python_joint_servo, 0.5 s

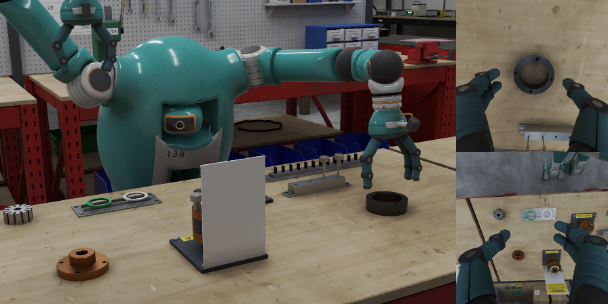R joints 47 145 4 111 -31 96 118, 310 -311 1171, 0 0 -100, 0 100 0, 72, tips 0 -45 146, 12 44 146, -12 44 146. L joints 109 52 -69 59 -93 89 -59, 677 230 931, 13 0 -99, -1 -100 0, 102, tips 0 60 146, 12 -59 147, -12 -59 147. Torso joints 404. Base. Camera 1627 -632 1320, -86 43 -26, 45 89 -2
right.servo_j([0.822, 2.533, 0.066, 1.931, -0.541, 1.673, 2.063])
right.gripper.move(0.072)
right.move_thumb(0.000, -0.045, 0.146)
right.move_index(0.012, 0.044, 0.146)
right.move_middle(-0.012, 0.044, 0.146)
left.servo_j([1.899, 0.909, -1.212, 1.036, -1.621, 1.557, -1.029])
left.gripper.move(0.102)
left.move_thumb(0.000, 0.060, 0.146)
left.move_index(0.012, -0.059, 0.147)
left.move_middle(-0.012, -0.059, 0.147)
torso.move(0.404)
base.move(0.000, 0.000, 0.000)

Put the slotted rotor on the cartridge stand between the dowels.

right.servo_j([0.864, 2.436, -0.122, 1.931, -0.699, 1.632, 1.854])
right.move_index(0.012, 0.044, 0.147)
right.move_middle(-0.012, 0.044, 0.147)
left.servo_j([1.903, 0.910, -1.211, 1.038, -1.621, 1.559, -1.027])
left.gripper.move(0.103)
left.move_thumb(0.000, 0.060, 0.145)
left.move_index(0.012, -0.060, 0.147)
left.move_middle(-0.012, -0.060, 0.147)
torso.move(0.403)
